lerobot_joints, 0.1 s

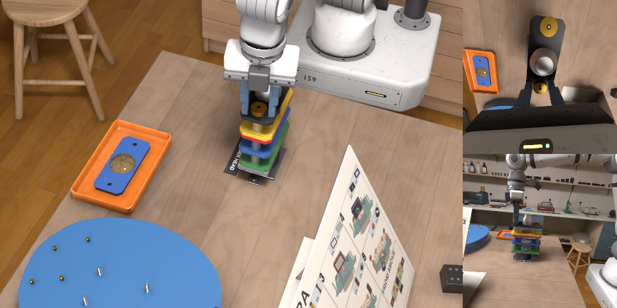R joints 6 20 84 0 77 164, 559 -55 196, 1 0 -100, -18 98 0, 33. Torso joints 400. Camera 1325 142 1011, -61 -19 -76, -32 95 2
{"j1.pos": 5.9, "j2.pos": 20.1, "j3.pos": 84.2, "j4.pos": 0.1, "j5.pos": 77.1, "j6.pos": 163.9, "grip.pos": 30, "t1.pos": 400.3}

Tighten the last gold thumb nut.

{"j1.pos": 6.0, "j2.pos": 20.2, "j3.pos": 84.2, "j4.pos": 0.2, "j5.pos": 77.2, "j6.pos": 141.8, "grip.pos": 30, "t1.pos": 400.3}
